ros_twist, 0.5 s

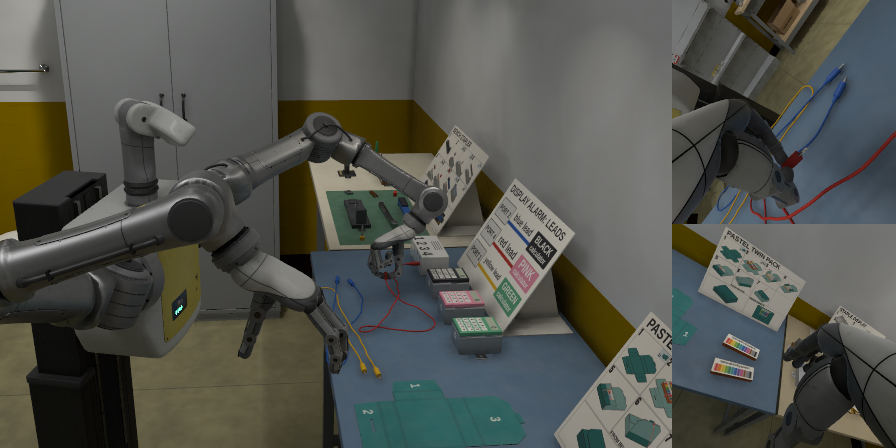R 442 -448 378, 0 0 -100, 100 0 0, 104, tips 9 -10 133, 25 112 135, 6 113 135, -11 113 131. L 505 440 74, 3 -25 -97, 99 10 0, 0, tips 18 -42 122, 19 -62 122, 7 -49 67, -11 -46 60. Base. Camera 619 -1275 886, -13 92 -36, 99 15 1

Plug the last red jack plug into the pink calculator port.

right_twist: {linear: {x: 0.000, y: -0.001, z: 0.000}, angular: {x: 0.00, y: 0.00, z: 0.00}}
right_gripper: {position: 0.104}
right_thumb: {thumb_x: 0.000, thumb_y: 0.000, thumb_z: 0.000}
right_index: {index_x: 0.000, index_y: 0.000, index_z: 0.000}
right_middle: {middle_x: 0.000, middle_y: 0.000, middle_z: 0.000}
right_ring: {ring_x: 0.000, ring_y: 0.000, ring_z: 0.000}
left_twist: {linear: {x: 0.054, y: -0.034, z: 0.019}, angular: {x: 0.00, y: 0.00, z: -0.73}}
left_gripper: {position: 0.000}
left_thumb: {thumb_x: -0.004, thumb_y: 0.018, thumb_z: 0.012}
left_index: {index_x: -0.005, index_y: -0.016, index_z: 0.014}
left_middle: {middle_x: 0.000, middle_y: 0.000, middle_z: 0.000}
left_ring: {ring_x: 0.000, ring_y: -0.002, ring_z: 0.000}
cmd_vel: {linear: {x: 0.000, y: 0.000}, angular: {z: 0.000}}
